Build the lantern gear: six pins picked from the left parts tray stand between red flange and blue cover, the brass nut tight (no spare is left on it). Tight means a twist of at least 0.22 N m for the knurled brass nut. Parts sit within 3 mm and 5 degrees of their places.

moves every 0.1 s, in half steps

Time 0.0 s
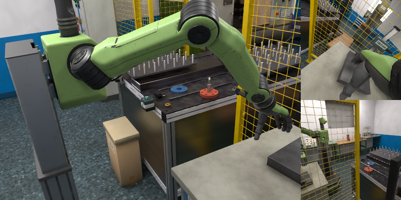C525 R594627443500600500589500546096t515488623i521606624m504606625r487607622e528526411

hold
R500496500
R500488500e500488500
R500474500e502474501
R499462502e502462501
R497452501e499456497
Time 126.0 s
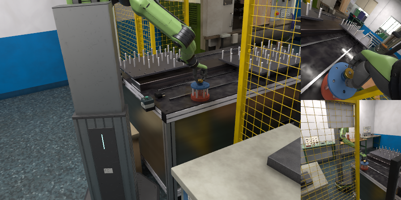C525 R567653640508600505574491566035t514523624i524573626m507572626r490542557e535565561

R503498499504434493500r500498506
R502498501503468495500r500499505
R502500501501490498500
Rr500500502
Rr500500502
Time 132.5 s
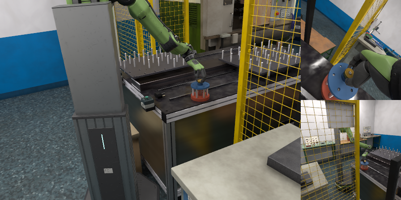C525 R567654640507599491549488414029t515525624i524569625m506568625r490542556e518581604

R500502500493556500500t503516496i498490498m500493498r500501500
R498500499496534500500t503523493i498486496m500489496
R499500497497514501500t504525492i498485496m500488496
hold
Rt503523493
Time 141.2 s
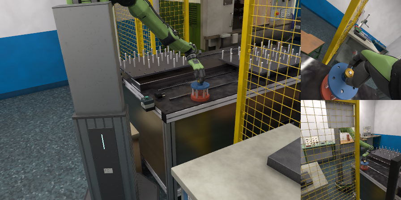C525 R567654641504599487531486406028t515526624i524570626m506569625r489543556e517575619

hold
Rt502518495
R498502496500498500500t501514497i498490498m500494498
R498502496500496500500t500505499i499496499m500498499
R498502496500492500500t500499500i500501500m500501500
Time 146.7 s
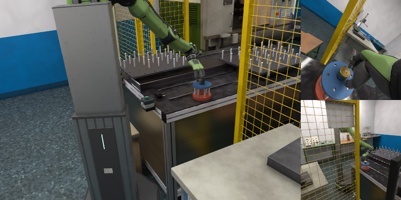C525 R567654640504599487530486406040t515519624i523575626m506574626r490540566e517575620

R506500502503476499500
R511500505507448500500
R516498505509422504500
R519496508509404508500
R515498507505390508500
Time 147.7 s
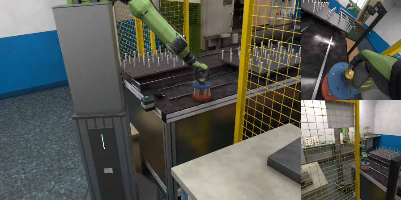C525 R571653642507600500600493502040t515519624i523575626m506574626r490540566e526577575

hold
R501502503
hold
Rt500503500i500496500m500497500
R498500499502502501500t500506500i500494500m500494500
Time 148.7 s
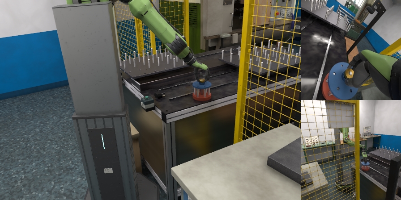C525 R571654643506600499600494497028t515525624i524568625m507568625r490540565e526578576

R500500500500516500500t504535486i497483494m499483493r500500497
R500500500502530501500t503528491i498486496m499486495r500500497
R500500500502544501500t503526491r500500497
R500502500500552500500t505527491r500500497
R498502499500554500500t508525492i497488497m500487495r500501497
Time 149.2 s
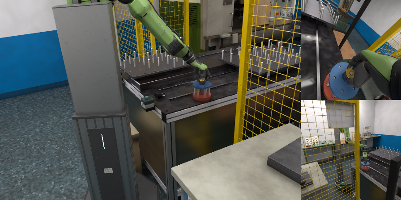C525 R571654643505600498593495465026t509527623i525566625m506569625r490540560e523580585

R499502497498554499500t511522493i497489497m500488496r500501497
R498504496498552499500t512519495i497492498m500489497
R496504495498546499500t513517496i497493498m499490497r500501498
R496504495498530499500t514515497m499490497
Rt514514497r500501499
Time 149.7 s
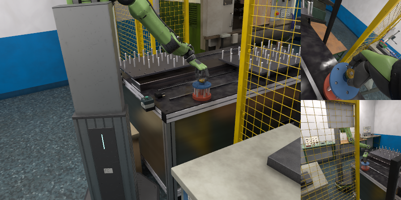C525 R571654643505600496576493435027t510526624i525566625m506570626r490542556e520581598

R498502496500504500500t515516496m500488496r500502499
Rt508519494i497491497m500486495
Rt503519495m500488496
Rt500508498i499497499m500495498r500499500
Rt500499500i500501500m500501500
Rt500498500i500502500m500502500
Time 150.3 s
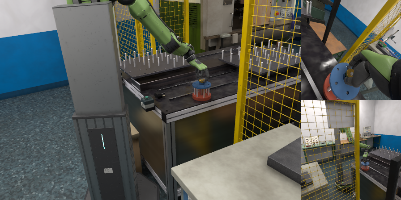C525 R571654643505600496575493434028t518526624i525566625m506570626r490543555e520581598

Rt500497500i500503500m500503500
Rt500496500i500503500m500504500
Rt498495500i500505500r500499504
Ri499505500r500498506
Rt497498500r500498508
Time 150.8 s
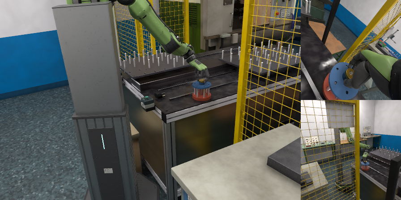C525 R571655642505600496575493434039t517520624i525573625m506575626r490541559e520581598

hold
Rr500500504
hold
hold
R499484502498498499500t500497500i500503500m500502499r500500501
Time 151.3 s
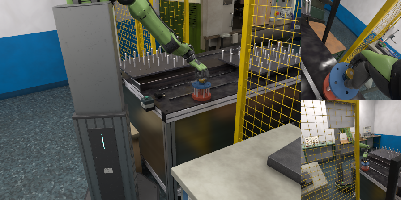C525 R570654643505600496575493434041t515519624i524575625m506575626r490540565e520581598

R499470502498496496500
R498460499496496495500m500502500
R498458499496496495500
R500458504498486496500
R497460508497476498500
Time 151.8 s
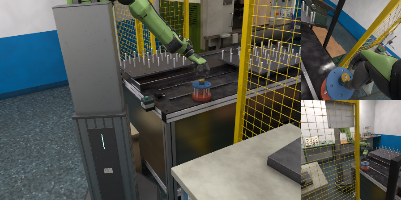C525 R570644643509599494580489441046t515516624i524577625m506578625r490540566e523580593

R495464516497464501500
R494468524499456502500
R492476531499450502500
R492482535499446502500
R489488538499450502500
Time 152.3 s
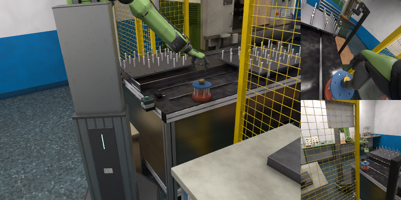C525 R569637650510599496597489479046t515516624i524577625m506578625r490540566e527577585

R488492540501456503500
R489496543501462503500
R489498543498468503500
R489498538498476503500
R491498532501484503500
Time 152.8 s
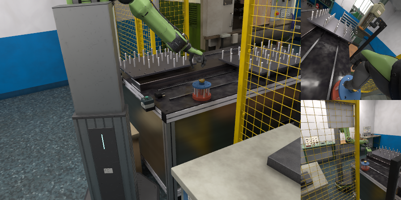C525 R566636661508600498599492508046t515516624i524577625m506578625r490540566e527577586

R495500518502490501500
hold
R500500500500500500500
hold
hold
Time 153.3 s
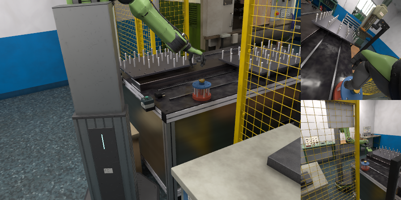C525 R566636662508600499599492511046t515516624i524577625m506578625r490540566e526578587

hold
hold
hold
hold
hold
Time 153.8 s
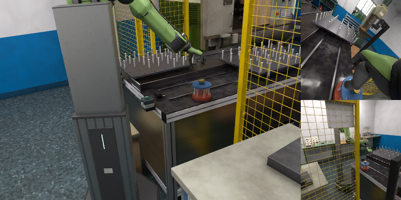C525 R566636662508600499599492511046t515516624i524577625m506578625r490540566e526578587

hold
hold
hold
hold
hold
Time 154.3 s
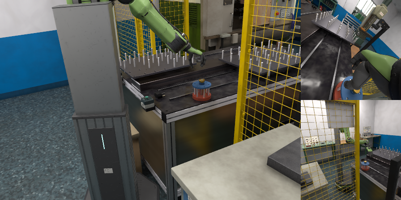C525 R566636662508600499599492511046t515516624i524577625m506578625r490540566e526578587

done
